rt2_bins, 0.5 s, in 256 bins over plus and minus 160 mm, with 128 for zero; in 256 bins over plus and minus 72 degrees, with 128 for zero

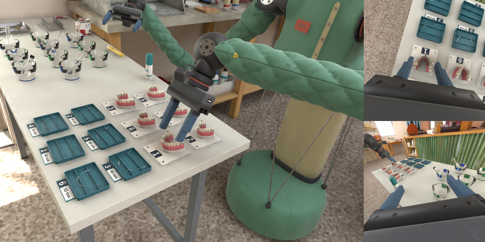R 691 -490 148, 71 67 -21, 70 -71 12, 110. L 849 94 57, 50 3 -86, 5 -100 -1, 54. Camera 1199 542 451, -54 -64 -54, -79 60 8

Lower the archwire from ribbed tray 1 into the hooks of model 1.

0 128 128 128 128 128 128 0 131 128 123 128 128 128 131
